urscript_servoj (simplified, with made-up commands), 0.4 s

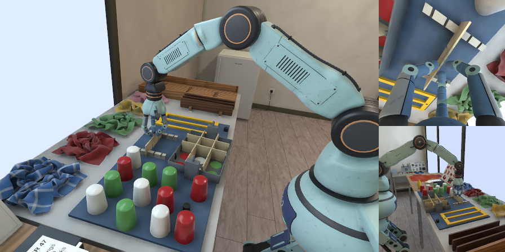R joints 15 47 72 3 54 -17, 578 -164 872, 0 0 -100, 100 0 0, 16, tips 0 -16 147, 14 9 146, -14 8 146. Torso joints 271. Base. Camera 265 562 1331, 20 -86 -47, -96 -26 8
servoj([0.2674, 0.8213, 1.2520, 0.0466, 0.9363, -0.2968])
rq_move(226)
set_thumb([0.000, -0.016, 0.147])
set_index([0.014, 0.009, 0.146])
set_middle([-0.014, 0.008, 0.146])
set_torso([0.271])
set_base([0.000, 0.000, 0.0000])

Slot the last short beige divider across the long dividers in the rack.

servoj([0.2668, 0.8376, 1.2524, 0.0472, 0.9188, -0.2977])
rq_move(247)
set_thumb([0.000, -0.012, 0.147])
set_index([0.008, 0.005, 0.146])
set_middle([-0.007, 0.004, 0.147])
